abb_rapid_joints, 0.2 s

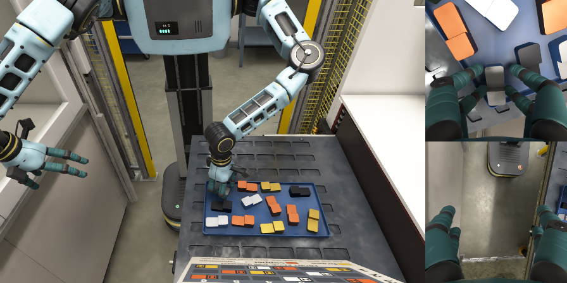R joints 109 -11 136 72 52 80 45, 491 -325 235, -27 22 -94, -2 97 23, 112, tips 19 -66 131, 19 66 131, -19 66 131, -19 -66 131. L joints 66 26 -103 86 -115 68 37, 443 101 48, 4 6 -100, 84 -54 0, 36, tips 19 27 131, 19 -26 131, -19 -20 131, -19 20 131. Torso joints 812. Base. Camera 910 37 721, -71 5 -70, 8 100 -1
T_ROB_R: MoveAbsJ [109.4,-10.8,136.2,72.2,52.4,79.6,44.6], vmax, fine, tool0;
T_ROB_R: g_MoveTo 111.7;
T_ROB_R: Set_thumb [18.6,-65.9,131.1];
T_ROB_R: Set_index [18.6,65.8,131.2];
T_ROB_R: Set_middle [-18.6,65.8,131.2];
T_ROB_R: Set_ring [-18.6,-65.8,131.2];
T_ROB_L: MoveAbsJ [66.3,26.0,-103.5,86.4,-115.2,68.2,36.7], vmax, fine, tool0;
T_ROB_L: g_MoveTo 36.1;
T_ROB_L: Set_thumb [18.5,26.7,131.0];
T_ROB_L: Set_index [18.6,-25.6,131.2];
T_ROB_L: Set_middle [-18.6,-20.4,131.0];
T_ROB_L: Set_ring [-18.6,20.2,131.0];
Set_torso [811.8];
Set_base [0.0,0.0,0.0];

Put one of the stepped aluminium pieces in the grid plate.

T_ROB_R: MoveAbsJ [109.5,-10.9,136.3,72.4,52.5,79.5,44.5], vmax, fine, tool0;
T_ROB_R: Set_thumb [18.6,-65.8,131.2];
T_ROB_R: Set_index [18.6,65.7,131.2];
T_ROB_R: Set_middle [-18.6,65.7,131.2];
T_ROB_R: Set_ring [-18.6,-65.7,131.2];
T_ROB_L: MoveAbsJ [70.8,32.1,-104.4,96.0,-113.9,69.4,22.9], vmax, fine, tool0;
T_ROB_L: g_MoveTo 36.6;
T_ROB_L: Set_thumb [18.5,26.8,131.1];
T_ROB_L: Set_index [18.6,-26.1,131.5];
T_ROB_L: Set_middle [-18.6,-6.7,126.1];
T_ROB_L: Set_ring [-18.6,6.4,126.1];
Set_base [0.0,-0.1,0.0];
